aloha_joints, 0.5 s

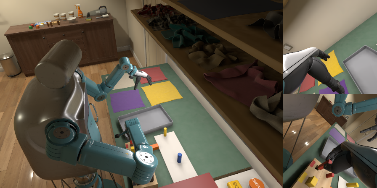R joints 74 23 -102 113 60 -43 6, 308 44 123, 0 0 -100, 0 100 0, 11, tips 16 35 124, 21 60 125, 4 62 125. L joints 23 26 8 123 19 -106 18, 460 360 243, 0 -1 -100, -97 -26 0, 96, tips 15 12 123, 21 -106 124, 4 -106 125. Torso joints 367. Base. Camera 265 -756 1033, 13 79 -60, 98 -20 -6
[0.397, 0.446, 0.132, 2.150, 0.324, -1.851, 0.316, 1.00, 0.015, 0.012, 0.123, 0.021, -0.106, 0.124, 0.004, -0.106, 0.125, 1.297, 0.406, -1.783, 1.975, 1.056, -0.745, 0.103, 0.11, 0.016, 0.035, 0.124, 0.021, 0.060, 0.125, 0.004, 0.062, 0.125, 0.367, 0.000, 0.000, 0.000]

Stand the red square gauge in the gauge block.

[0.397, 0.446, 0.133, 2.150, 0.324, -1.850, 0.315, 1.00, 0.015, 0.012, 0.123, 0.021, -0.106, 0.124, 0.004, -0.106, 0.125, 1.270, 0.400, -1.791, 1.955, 1.032, -0.730, 0.103, 0.00, 0.017, 0.046, 0.121, 0.020, 0.053, 0.123, 0.005, 0.058, 0.123, 0.367, 0.000, 0.000, 0.000]
